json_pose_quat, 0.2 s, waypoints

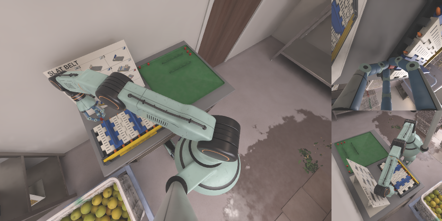R 425 389 842, -52 -3 -86, -86 -2 52, 5, tips 0 -3 144, 13 6 146, -13 6 145. Base. Head -34 68. Camera 21 179 1481, 32 -21 -92, -55 -83 0
{"arm": {"position": [0.425, 0.389, 0.842], "rotation": [0.198, 0.690, -0.671, -0.183], "gripper": 0.005, "thumb": [0.000, -0.003, 0.144], "index": [0.013, 0.006, 0.146], "middle": [-0.013, 0.006, 0.145]}, "base": [0.000, 0.000, 0.000], "head": [-0.588, 1.181]}

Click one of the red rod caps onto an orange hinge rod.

{"arm": {"position": [0.425, 0.393, 0.835], "rotation": [0.196, 0.692, -0.669, -0.189], "gripper": 0.000, "thumb": [0.000, 0.000, 0.142], "index": [-0.001, 0.002, 0.139], "middle": [0.001, 0.003, 0.138]}, "head": [-0.586, 1.180]}
